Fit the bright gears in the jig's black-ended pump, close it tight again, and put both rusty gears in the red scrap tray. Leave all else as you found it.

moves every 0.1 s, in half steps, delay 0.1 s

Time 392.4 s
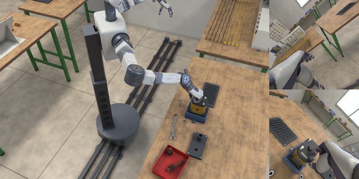C546 R590793507499600500599501486011t516528624i515565625m507545563r489543556l478542551e493715487 L563784767500600500408500539096t515510623i521397625m504396626r487396622l471397603e467752754

R500502500501438499500
R501502499501440499500i500499500
R501502499501438499500
R501502499500434500500
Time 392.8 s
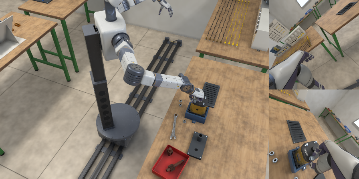C546 R590793507500600500596500528011t516528624i515565625m507545563r489543556l478542551e492713487 L563784767500600500408500539096t515510623i521397625m504396626r487396622l471397603e467752754

R501500501500426500500
R501500501500422500500
R501500501501406501500
R501500501500388500500t499503500i500497500m499499508r500498507l501498506
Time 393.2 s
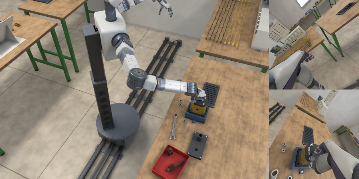C546 R590793507500600500571500571011t516528624i515565625m507545563r489543556l478542551e496721486 L563784767500600500408500539096t515510623i521397625m504396626r487396622l471397603e467752754

R501502501500392500500t499505500i500499500m499499512r501497510l501497509
R501502501500412500500
R500500500501440501500t500504500i500501500r500500504l500500503
R497500500499462501500t500502499i500496499m500500501
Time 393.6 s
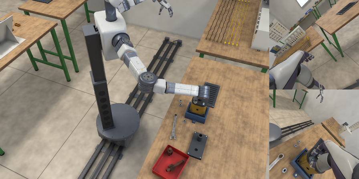C546 R590793507500600500517499598006t515532624i515564625m506543573r490540565l479539559e510733491 L563784767500600500408500539096t515510623i521397625m504396626r487396622l471397603e467752754

Rt501507498i501491498m500500498r500501498l500501498
R500500500499500501500t501512496i502487496m500500497r500500497l501500497
R501500499499528501500t501513496i502488496m500500497r500500497l501500497
R501500499500554500500t501514496i502488496m500500497r500500497l501501498
